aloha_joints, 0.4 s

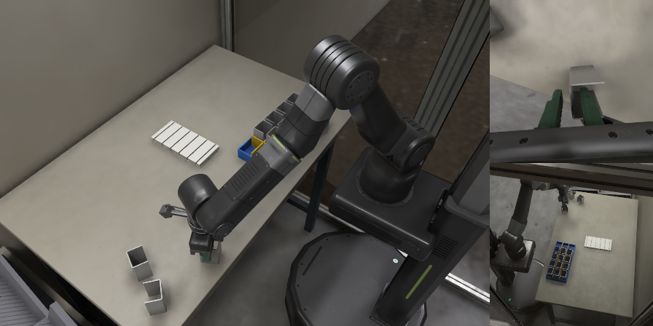R joints -67 48 77 1 55 40, 335 484 66, -1 0 -100, 45 -89 0, 24. Torso joints 484. Base. Camera -22 839 960, 38 -54 -75, -82 -57 0
[-1.168, 0.837, 1.347, 0.009, 0.958, 0.696, 0.21, 0.484, 0.000, 0.000, 0.000]

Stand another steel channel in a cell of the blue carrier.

[-1.167, 0.843, 1.350, 0.009, 0.949, 0.695, 0.00, 0.484, 0.000, 0.000, 0.000]
